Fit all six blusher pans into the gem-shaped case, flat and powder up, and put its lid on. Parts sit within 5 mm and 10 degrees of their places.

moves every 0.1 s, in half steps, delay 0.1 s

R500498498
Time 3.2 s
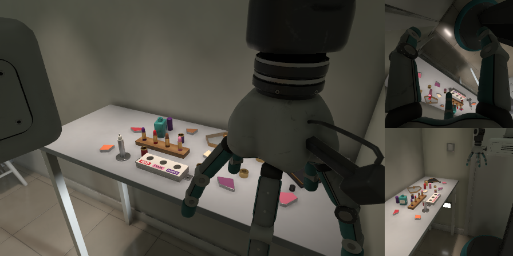C527 R521553305500600500423500563158t500410647i585472647m553573647r447573647l415472647e484396296

B504500500
B513500500
R500500502 B524500500
B535500500
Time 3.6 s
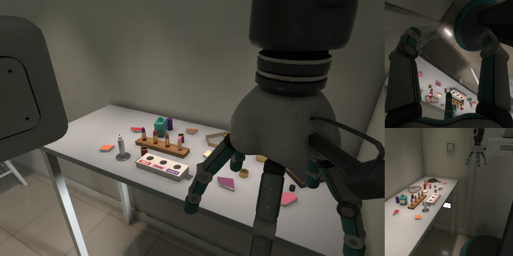C527 R522553306500600500423500563158t500410647i585472647m553573647r447573647l415472647e485396297

B542500500
B544500500
B541500500
B535500500
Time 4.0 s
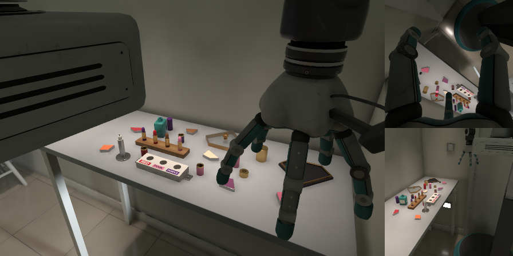C527 R533553319500600500423500563158t500410647i585472647m553573647r447573647l415472647e496396310

B525500500
B513500500
hold
hold
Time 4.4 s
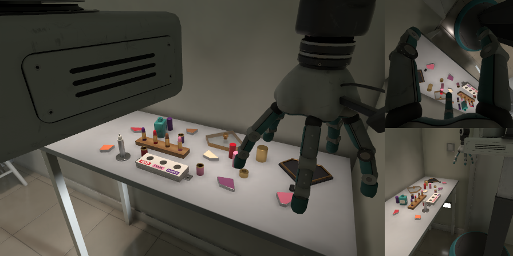C527 R541553329500600500423500563158t500410647i585472647m553573647r447573647l415472647e503396319

hold
hold
hold
hold
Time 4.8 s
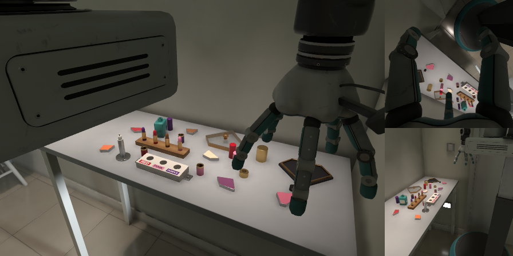C527 R540553328500600500423500563158t500410647i585472647m553573647r447573647l415472647e503396319

hold
hold
R503506505t500502500i498501500m499498500r501498500l502501500
R508518517500502500500t500505500i495502500m497496500r503496500l505502500
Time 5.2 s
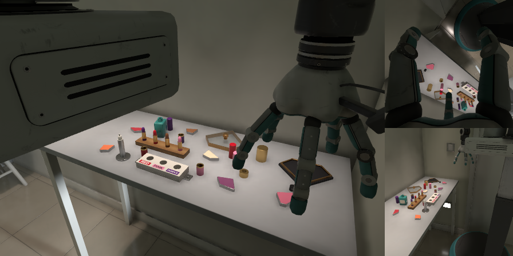C527 R540553328500600500423500563158t500410647i585472647m553573647r447573647l415472647e503396319

R518536535500504500500t500509500i492503500m495493500r505493500l508503500
R525552552500504500500t500510500i491503500m494492500r506492500l509503500
R532566567500506500500t500510500i490503500m494491500r506491500l510503500
R538576576500508500500t500507500i490503500m494491500r506491500l510503500
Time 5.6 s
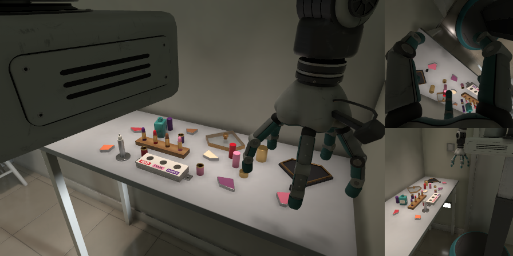C527 R545562337500600499424500565143t500421647i576476647m547564647r453564647l424476647e511402325

R539580578502508500500t500506500i490503500m494491500r506491500l510503500
R539580580502508500500t500505500i490503500m493491500r507491500l510503500
R539580578502508498500t500506500i490503500m493491500r507491500l510503500
R536580576502508498500t500507500i490503500m493491500r507491500l510503500
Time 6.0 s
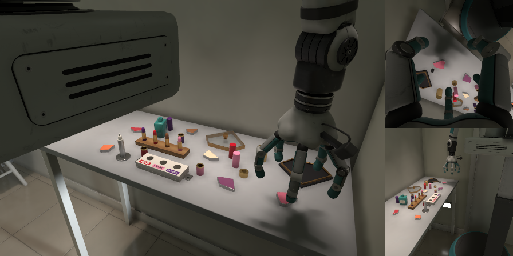C527 R554580354499600499428500570120t500429647i564479647m539553647r461553647l436479647e523418338

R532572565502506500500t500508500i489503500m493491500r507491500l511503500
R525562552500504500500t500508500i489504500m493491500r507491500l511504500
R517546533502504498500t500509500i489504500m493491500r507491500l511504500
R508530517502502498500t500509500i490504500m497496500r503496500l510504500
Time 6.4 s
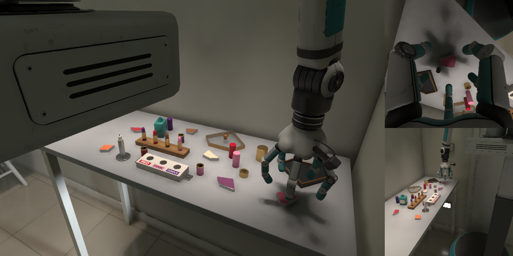C527 R560595367499600499431500573096t500438647i551483647m531543647r469543647l449483647e530435349

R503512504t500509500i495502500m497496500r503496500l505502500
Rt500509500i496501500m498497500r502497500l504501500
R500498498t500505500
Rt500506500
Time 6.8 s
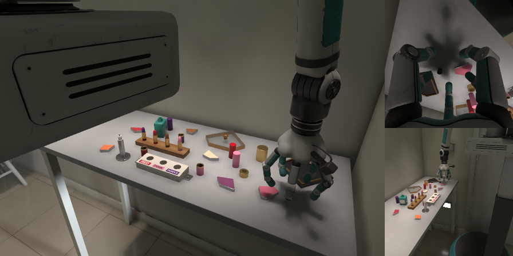C527 R561598369500600500432500573080t500450647i544486647m527538647r473538647l456486647e531439351

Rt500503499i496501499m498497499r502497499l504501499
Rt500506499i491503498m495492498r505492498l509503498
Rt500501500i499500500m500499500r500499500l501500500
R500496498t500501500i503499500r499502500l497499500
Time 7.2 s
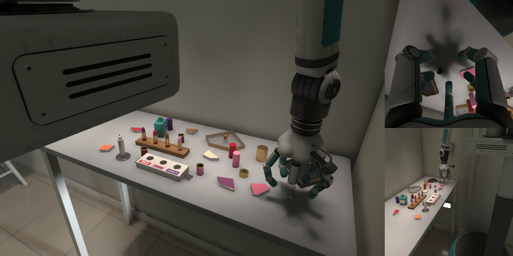C527 R561598369500600500432500573069t500455646i539487646m524533646r476533646l461487646e531439351

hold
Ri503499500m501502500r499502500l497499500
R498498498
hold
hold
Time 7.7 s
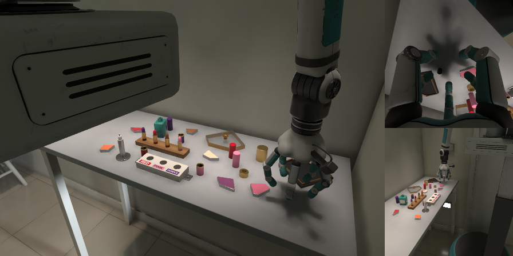C527 R561597369500600500432500573074t500455646i543486646m526536647r474536646l457486646e531439351

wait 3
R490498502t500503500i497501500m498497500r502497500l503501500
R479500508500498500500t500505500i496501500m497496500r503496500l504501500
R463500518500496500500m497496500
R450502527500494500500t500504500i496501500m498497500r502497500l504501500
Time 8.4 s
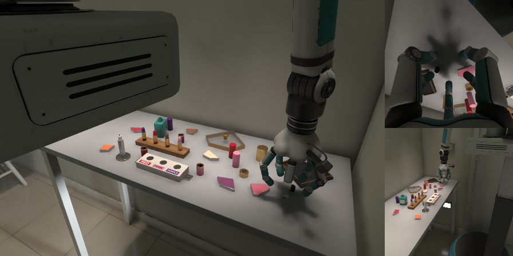C527 R558598370500600500431500572067t500458646i540487646m524533647r476534646l460487646e530439352

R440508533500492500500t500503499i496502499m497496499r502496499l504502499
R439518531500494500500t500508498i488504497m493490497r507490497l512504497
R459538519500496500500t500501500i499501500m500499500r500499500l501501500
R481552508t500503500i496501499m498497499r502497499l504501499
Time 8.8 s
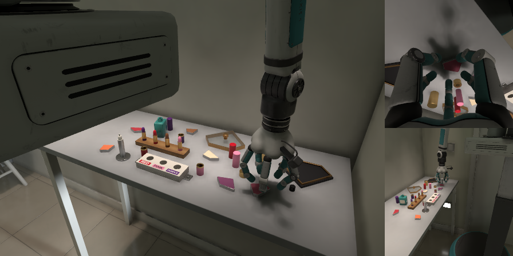C527 R547600376500600499428501569057t500463646i535489645m521529646r479529645l465489645e525439359

R496544501t500497502i504499502m503505502r497504502l496499502
R500524498t500498501
R499510496
R500506498t500498500r499502501l498499501
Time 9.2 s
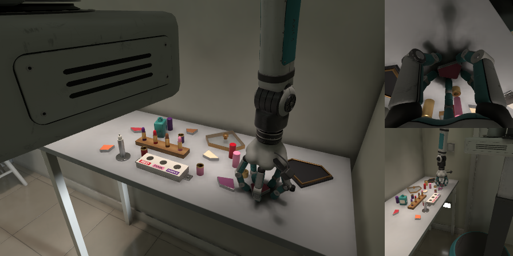C527 R545608377500600499428500569057t500463647i535489646m521529646r479529646l466489646e526447362

R500506498i502499500r499503501l497499501
Rm502503501r498503501
hold
Rt500499500i502499501m503503501r498504501l496498501
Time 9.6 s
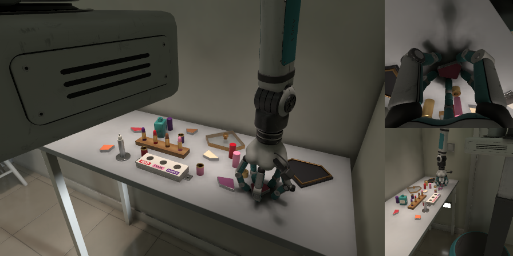C527 R545608377500600500428500569057t500462646i536488646m521529646r479529646l466489646e526447362

Ri502499501m503504501
Rr497505501l495498501
Rm503504501
R499500496t500499501r497505502
R499496494t500500501i500500501m501501501r499502501l499499501
R499496496500502500500t500505500i496501500m497496500r503496500l504501500
Rt500506500i495502500m494492500r505493500l509503500
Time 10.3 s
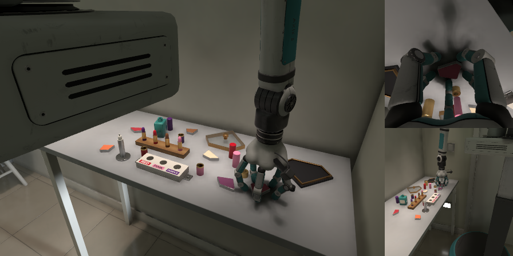C527 R545608377500600500428500569063t500461647i537488647m523532647r477532647l463488647e526447362

Rt500506500i495502500m496494500r506491500l507503500
Rt500505500i495502500m497496500r503496500
Rt500505500i495502500m497497500r502497500l504501500
Rt500502499i497501499m498497499r502498499l504501499
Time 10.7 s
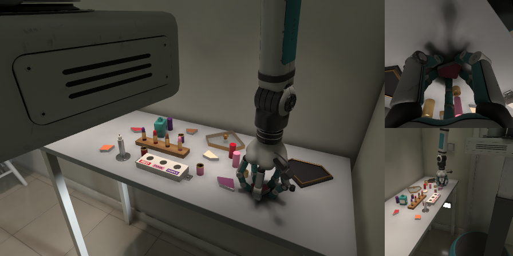C527 R545608377500600499428500570046t500469647i531490647m519525647r482525647l470490647e526446362

Rt500503498i494502497m496495497r504495497l507502497
hold
Rr503496498
Ri495502498
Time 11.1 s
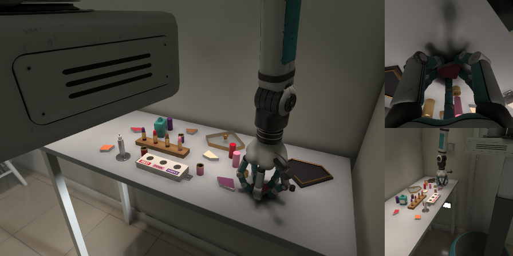C527 R545608377500600499428500570041t500472645i530490646m518524646r483523646l471490646e526446362

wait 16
R500496498
R500486498
R500472498
R500450500500504500500
R505432503500514500500
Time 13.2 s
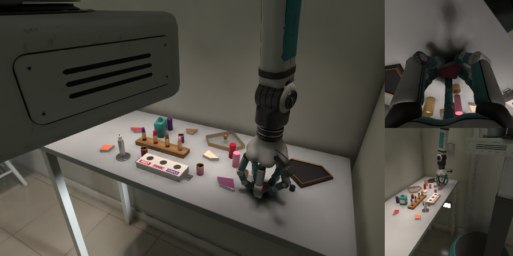C527 R545605377500600499428500570041t500472645i530490646m518524646r483523646l471490646e526444361

R515438511500540500500
R522458518500566500500
R525478521500576500500
R527490523500578500500
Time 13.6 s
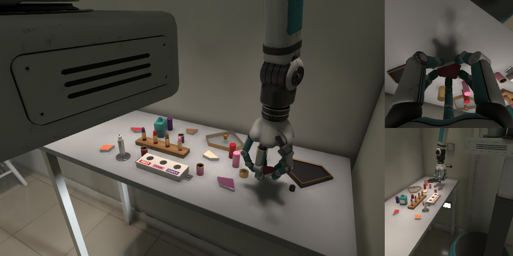C527 R548594379500600499450501587041t500472645i530490646m518524646r483523646l471490646e522435359

R527496523500580500500
R527498523502580500500
R527498523502578500500
R527498521500578500500
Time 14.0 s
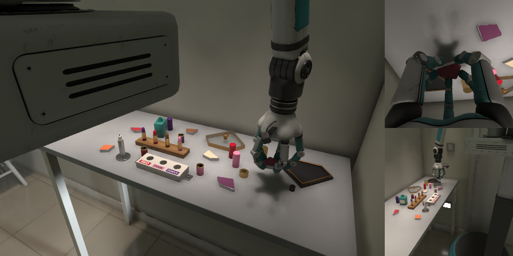C527 R553592384500600499499501600041t500472645i530490646m518524646r483523646l471489646e523436360

R527498523500580500500
R525500523500580500500
R525500523500578500500
R525498521500578500500
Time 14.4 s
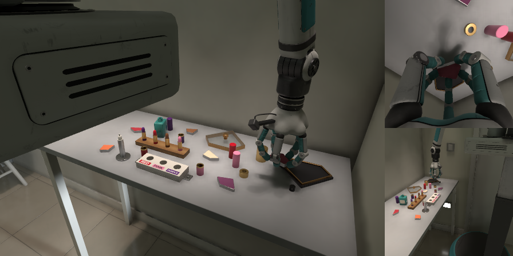C527 R560593390500600500561501579041t500472645i530490646m518524646r483523646l471489646e524439361

R527496523502580498500
R527498523502580498500
R527498523500578500500
R527498521500578500500
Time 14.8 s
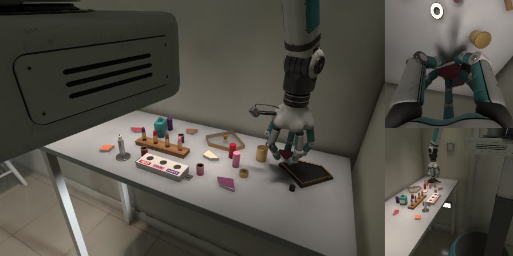C527 R566593395500600500595500532041t500472645i530490646m518524646r483523646l471489646e525443362

R525498521500578500500
R525498523500580500500
R525500523500580500500
R525504521502576498500
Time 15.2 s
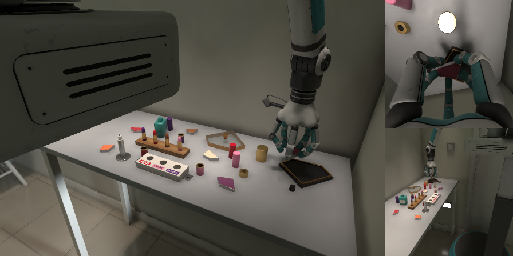C527 R571593400500600499597500475041t500472645i530490646m518524646r483523646l471489646e526447363

R524512519502568498500
R519520514500556500500
R512522508500538500500
R505522503502520500500
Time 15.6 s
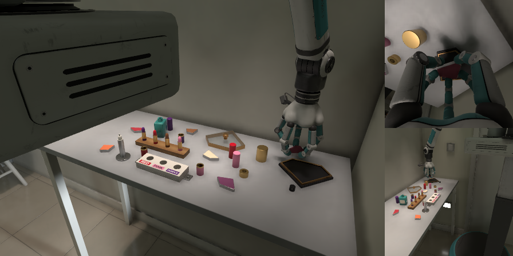C527 R576595405500600499573500431041t500472645i530490646m518524646r483523646l471489646e527454364

R500514500
hold
hold
hold
hold
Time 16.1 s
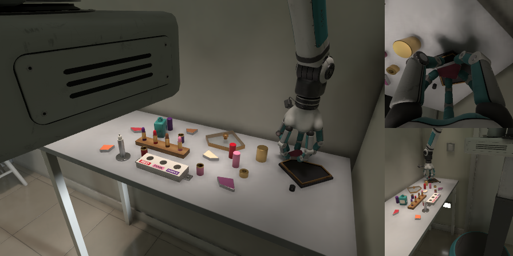C527 R577599406500600500566500425041t500472645i530490646m518524646r483523646l471489646e528457364

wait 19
R497504496
R495510497500502500500
R495520495
R495524495
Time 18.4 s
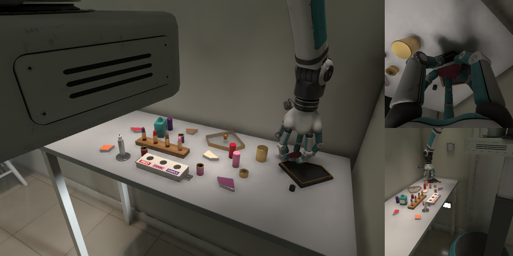C527 R577601405500600500566500425041t500472645i530490646m518524646r483523646l471489646e528458364

R497522495
R497514496
R500506498
hold
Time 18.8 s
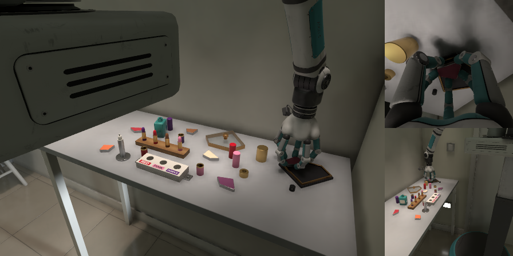C527 R576605405500600500566500425041t500472645i530490646m518524646r483523646l471489646e528461365

Rt500499500i497501498m498498499r501499499l503502498
R498498498t500495501i501500499m501502500r499503500l499501499
Rt500493502i503500501m502504501r497505501l497500501
Ri503500501m502504501r497505501l497500501
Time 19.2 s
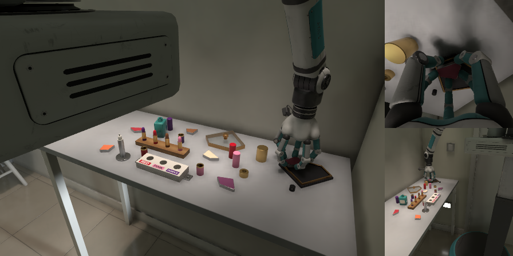C527 R576605405500600500566500425045t500470645i531490646m519525646r482524646l470490646e528462365

R500498498m502503501l497499501
R500498498500502500500t500499500l499500500
R495498503500508500500
R490498510500514500500
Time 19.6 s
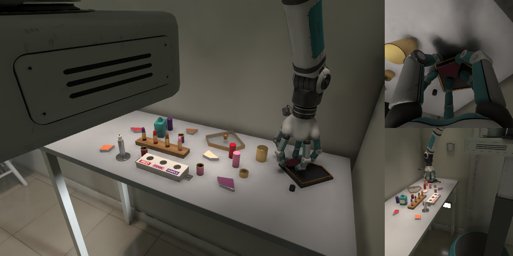C527 R576605405500600500565500424053t500465647i533490647m520528647r480528646l467489647e528462365

R490498510500514500500
R493498506500512500500
hold
Rt500498500i502499500m500500499r499501500l498499500
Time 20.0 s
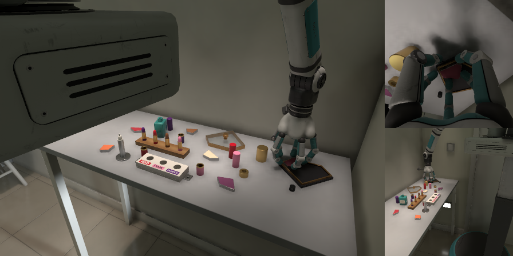C527 R574605407500600500557500418054t500465647i533490647m521529647r480528647l467489647e527462366

Rm501501499r499502500
Rt500498500i502499500l498499500
Rr499501500
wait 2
R500488500
R500474500t500498500i502500500m501501501r499501500l498500500
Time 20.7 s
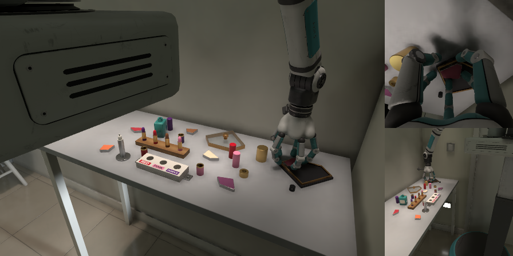C527 R574605407500600500557500418058t500463647i535489647m522530646r478530647l465489647e527462366

R498450498t500495500i505498500m503504501r497504500l495498500
R491434494500498500500t500492500i507498500m504506500r495506500l492498500
R457442478500490500500i506498500r496505500
R420462461500484500500
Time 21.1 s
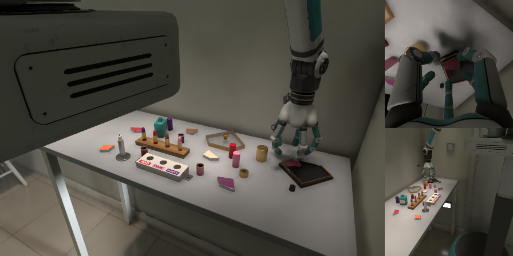C527 R573594406500600500558500419069t500457647i540487647m525534647r475534647l460487647e526453365

R398482452500480500500
R394492451500478500500
R393498449498478500500
R396498450498478500500
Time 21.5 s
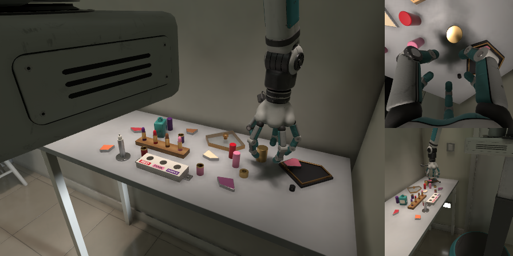C527 R551591397501600500570500429074t500455647i543486647m526536646r474536647l457486647e519438365

R396504450500478502500
R400510451500478502500
R415520456500482500500
R434528467500486500500
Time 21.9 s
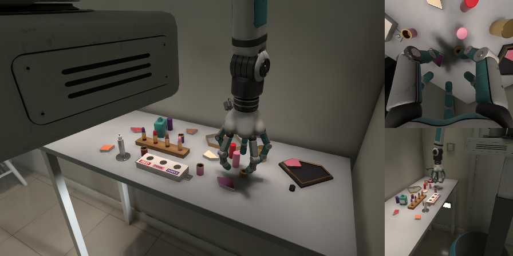C527 R530593387500600500581500441074t500455647i543486647m526536646r474536647l457486647e513432367

R461530480
R484526491500496502500
R495514495
R499502496500500500500
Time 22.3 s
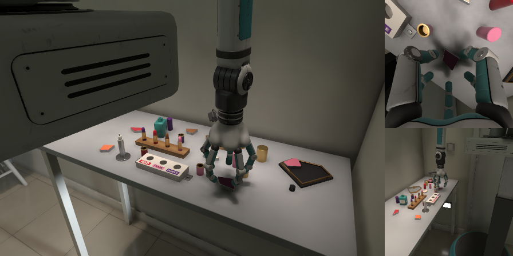C527 R522599383500600500584500445074t500455647i543486647m526536646r474536647l457486647e512435370

hold
hold
hold
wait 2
R500508498t500504500i496501500m498497500r502497500l504501500
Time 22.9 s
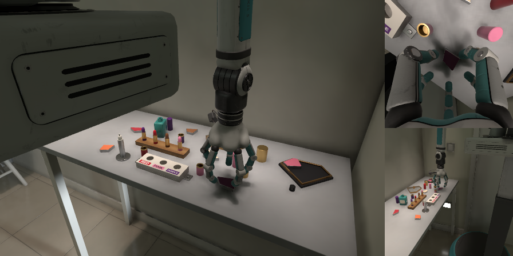C527 R522599383500600500584500445074t500455647i543486647m526536646r474536647l457486647e512435370

R500518500t500505500i495502500m497496500r503496500l506501500
R500530500t500505500i495502500r503496500
R500538498t500502500i499500500m499499500r501499500l501500500
R497532496t500504499i494502498m497496499r504495498l506502498
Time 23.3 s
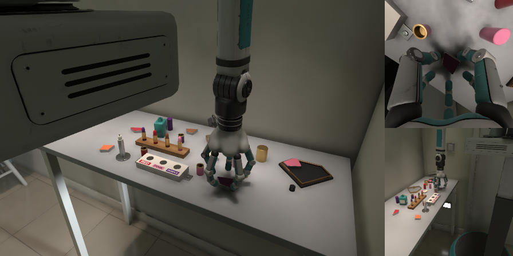C527 R522604383500600500584500445065t500460647i538488647m524533646r476533647l462487647e513439372

R500520498t500501500i498500500m499499500r501499500l502501500
R500508500t500501500i498501500m499499500r501498500l503501500
R500504498t500504499i495502499m497496499r503496499l505502499
Rt500501500i501500500m500500501r500500501l499500500
